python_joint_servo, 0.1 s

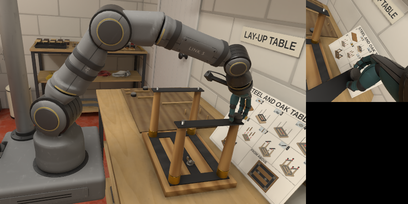R joints 24 25 14 82 19 45 -46, 583 -50 260, -2 -2 -100, 92 39 -3, 40, tips 13 13 104, 20 66 105, 5 65 105. Torso joints 582. Base. Camera 124 -592 571, 29 87 -40, 96 -28 9
arm.servo_j([0.413, 0.436, 0.247, 1.438, 0.334, 0.783, -0.802])
arm.gripper.move(0.040)
arm.move_thumb(0.013, 0.013, 0.104)
arm.move_index(0.020, 0.066, 0.105)
arm.move_middle(0.005, 0.065, 0.105)
torso.move(0.582)
base.move(0.000, 0.000, 0.000)

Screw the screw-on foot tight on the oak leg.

arm.servo_j([0.521, 0.720, 0.404, 1.031, 0.366, 1.246, -1.356])
arm.gripper.move(0.031)
arm.move_thumb(0.013, 0.018, 0.104)
arm.move_index(0.020, 0.061, 0.105)
arm.move_middle(0.005, 0.061, 0.105)
